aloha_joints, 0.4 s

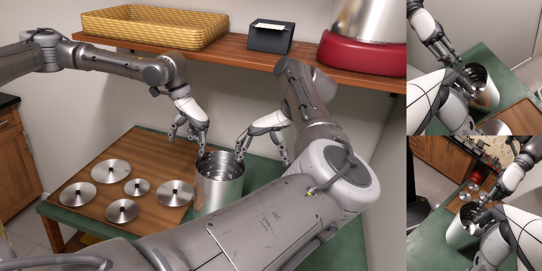R joints 79 19 -53 56 99 -90 -66, 705 11 273, 1 -14 -99, -45 88 -12, 104, tips 9 -10 133, 25 113 135, 6 113 135, -12 113 131. L joints 63 64 -63 114 87 -63 2, 600 208 256, -17 14 -98, -48 85 20, 56, tips 11 -1 134, 16 -100 137, 7 -47 80, -11 -43 72. Torso joints 892. Base. Camera 153 -344 733, 58 62 -52, 75 -66 5
[1.093, 1.124, -1.092, 1.983, 1.525, -1.092, 0.029, 0.54, 0.011, -0.001, 0.134, 0.016, -0.100, 0.137, 0.007, -0.047, 0.080, -0.011, -0.043, 0.072, 1.374, 0.334, -0.933, 0.980, 1.736, -1.576, -1.147, 1.00, 0.009, -0.010, 0.133, 0.025, 0.113, 0.135, 0.006, 0.113, 0.135, -0.012, 0.113, 0.131, 0.892, 0.000, 0.000, 0.000]

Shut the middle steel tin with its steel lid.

[0.990, 1.292, -1.053, 2.096, 1.476, -1.002, 0.102, 0.34, 0.015, -0.018, 0.123, 0.016, -0.089, 0.130, 0.007, -0.047, 0.081, -0.011, -0.043, 0.072, 1.381, 0.373, -0.842, 0.872, 1.801, -1.616, -1.286, 1.00, 0.009, -0.010, 0.133, 0.025, 0.112, 0.135, 0.007, 0.114, 0.135, -0.012, 0.114, 0.131, 0.892, 0.000, 0.000, 0.000]
